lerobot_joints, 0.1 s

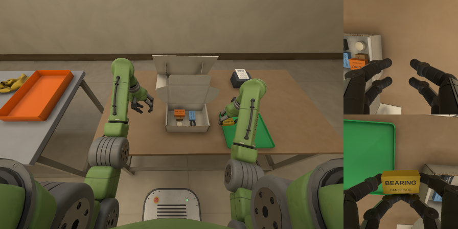R joints 15 -23 85 55 59 -143 -53, 484 -298 138, 12 1 -99, -9 100 -1, 54, tips 19 -35 146, 18 36 146, -18 5 146, -18 -5 146. L joints -1 -3 83 35 74 -151 -21, 537 142 170, 0 -17 -99, 0 99 -17, 30, tips 19 23 147, 18 -23 147, -18 -23 146, -18 23 146. Torso joints 698. Base. Head 0 55. Camera 105 0 733, 57 0 -82, 0 -100 0
{"right_j1.pos": 15.3, "right_j2.pos": -23.5, "right_j3.pos": 85.3, "right_j4.pos": 55.1, "right_j5.pos": 58.6, "right_j6.pos": -143.3, "right_j7.pos": -53.4, "right_grip.pos": 43, "right_thumb_x.pos": 18.6, "right_thumb_y.pos": -34.8, "right_thumb_z.pos": 146.3, "right_index_x.pos": 18.4, "right_index_y.pos": 35.6, "right_index_z.pos": 146.4, "right_middle_x.pos": -18.4, "right_middle_y.pos": 5.3, "right_middle_z.pos": 145.6, "right_ring_x.pos": -18.4, "right_ring_y.pos": -5.2, "right_ring_z.pos": 145.6, "left_j1.pos": -1.5, "left_j2.pos": -3.2, "left_j3.pos": 83.3, "left_j4.pos": 34.9, "left_j5.pos": 73.8, "left_j6.pos": -151.3, "left_j7.pos": -21.0, "left_grip.pos": 24, "left_thumb_x.pos": 18.5, "left_thumb_y.pos": 23.0, "left_thumb_z.pos": 146.7, "left_index_x.pos": 18.4, "left_index_y.pos": -23.0, "left_index_z.pos": 146.6, "left_middle_x.pos": -18.4, "left_middle_y.pos": -23.0, "left_middle_z.pos": 146.5, "left_ring_x.pos": -18.4, "left_ring_y.pos": 23.1, "left_ring_z.pos": 146.3, "t1.pos": 697.5, "forward.pos": 0.0, "left.pos": 0.0, "turn_left.pos": 0.0, "pan.pos": 0.0, "tilt.pos": 55.1}

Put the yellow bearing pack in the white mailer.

{"right_j1.pos": 8.9, "right_j2.pos": -17.7, "right_j3.pos": 83.4, "right_j4.pos": 50.3, "right_j5.pos": 55.7, "right_j6.pos": -140.0, "right_j7.pos": -47.7, "right_grip.pos": 32, "right_thumb_x.pos": 18.6, "right_thumb_y.pos": -20.0, "right_thumb_z.pos": 143.3, "right_index_x.pos": 18.4, "right_index_y.pos": 14.0, "right_index_z.pos": 142.1, "right_middle_x.pos": -18.4, "right_middle_y.pos": -12.7, "right_middle_z.pos": 136.5, "right_ring_x.pos": -18.4, "right_ring_y.pos": 12.5, "right_ring_z.pos": 136.6, "left_j1.pos": -1.4, "left_j2.pos": -3.2, "left_j3.pos": 83.3, "left_j4.pos": 34.9, "left_j5.pos": 73.8, "left_j6.pos": -151.3, "left_j7.pos": -21.1, "left_grip.pos": 24, "left_thumb_x.pos": 18.5, "left_thumb_y.pos": 23.0, "left_thumb_z.pos": 146.7, "left_index_x.pos": 18.4, "left_index_y.pos": -23.5, "left_index_z.pos": 146.4, "left_middle_x.pos": -18.4, "left_middle_y.pos": -23.8, "left_middle_z.pos": 146.2, "left_ring_x.pos": -18.4, "left_ring_y.pos": 23.5, "left_ring_z.pos": 146.2, "t1.pos": 697.6, "forward.pos": 0.0, "left.pos": 0.0, "turn_left.pos": 0.0, "pan.pos": 0.1, "tilt.pos": 55.1}
